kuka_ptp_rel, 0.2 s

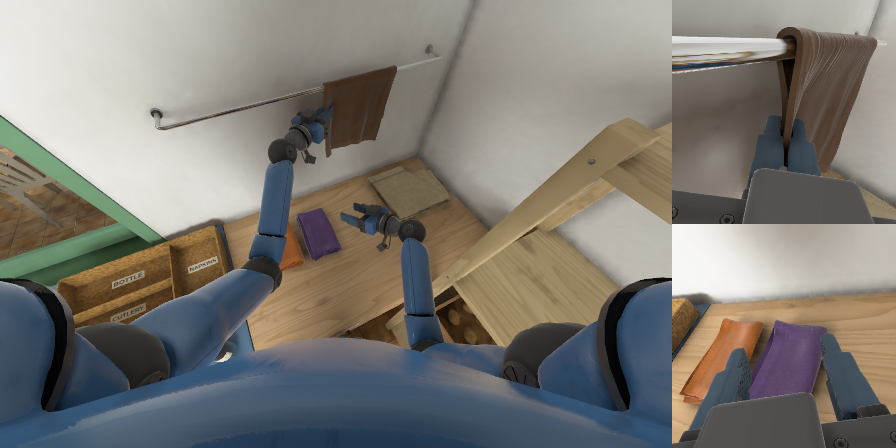R joints 0 -2 107 55 -63 -47, 550 -50 1005, 57 73 -37, 73 -66 -18, 60. L joints -9 30 91 39 -37 -32, 769 26 1234, 86 -51 0, -51 -86 0, 7. Torso joints 737. Base. Head 0 58. Camera 99 0 1648, 53 0 -85, 0 -100 0

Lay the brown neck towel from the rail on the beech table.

L: PTP_REL {A1 2.36, A2 -1.83, A3 2.96, A4 2.24, A5 -2.17, A6 -1.29}
L: GRIP(7.1)
